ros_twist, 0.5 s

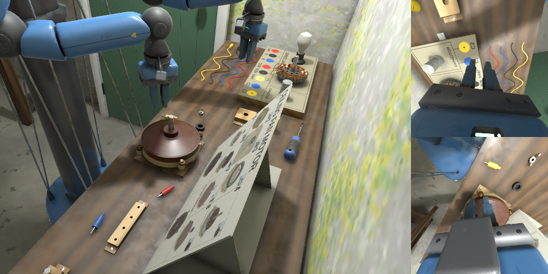R 296 -8 912, 0 1 -100, 69 72 0, 18. L 440 331 952, 0 0 -100, -94 33 0, 20. Base. Camera 669 -608 1395, -26 71 -65, 91 41 8

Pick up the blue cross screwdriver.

right_twist: {linear: {x: 0.000, y: 0.000, z: 0.000}, angular: {x: 0.00, y: 0.00, z: 0.00}}
right_gripper: {position: 0.018}
left_twist: {linear: {x: 0.000, y: 0.000, z: 0.000}, angular: {x: 0.00, y: 0.00, z: 0.00}}
left_gripper: {position: 0.020}
cmd_vel: {linear: {x: -0.007, y: 0.095}, angular: {z: -0.392}}
